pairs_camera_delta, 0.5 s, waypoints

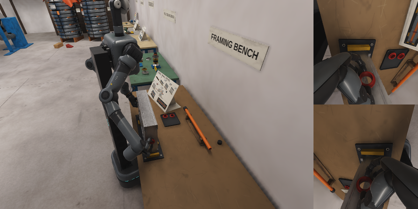R -36 251 1094, 50 -55 67, -4 76 65, 24, tips 18 19 108, 26 72 109, 6 45 64, -14 42 57. L -133 -2 1458, 81 27 -51, -2 -87 -48, 23, tips 18 -19 108, 26 -73 109, 6 -44 67, -13 -41 60. Base. Camera 984, -3 -82 -57

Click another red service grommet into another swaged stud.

R: position x=+2 y=+0 z=+1 rotation rx=-0.5 ry=+0.2 rz=-0.1 grip=-15 thumb thumb_x=+1 thumb_y=+7 thumb_z=-2 index index_x=-1 index_y=-7 index_z=-2 middle middle_x=+0 middle_y=+0 middle_z=+0 ring ring_x=+0 ring_y=+0 ring_z=+0 | L: position x=+2 y=+0 z=+0 rotation rx=+0.5 ry=+0.2 rz=-0.1 grip=-15 thumb thumb_x=+1 thumb_y=-3 thumb_z=-1 index index_x=+0 index_y=+4 index_z=-1 middle middle_x=+0 middle_y=+0 middle_z=+0 ring ring_x=+0 ring_y=+0 ring_z=+0 | base forward=+0 left=+0 turn_left=+0.0
